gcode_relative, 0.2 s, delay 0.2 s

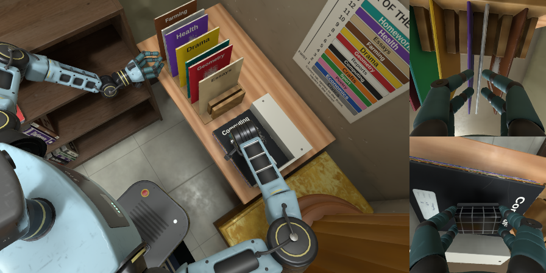R 555 -157 868, 27 -3 -96, 9 100 -1, 67, tips 19 -41 132, 19 42 131, -19 42 131, -19 -41 132. L 585 313 897, 96 -27 1, 27 96 -7, 13, tips 19 15 131, 19 -14 131, -19 -14 131, -19 14 131. Base. Camera 246 -188 1724, 25 18 -95, 65 -76 3

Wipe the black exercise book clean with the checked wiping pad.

T1 G91 G1 X9.4 Y0.1 Z-9.3 A0.2 B-0.5 C-0.9 S52.2
T2 G91 G1 X0.2 Y0.1 Z0.5 A0.2 B-0.2 C-0.1 S13.0
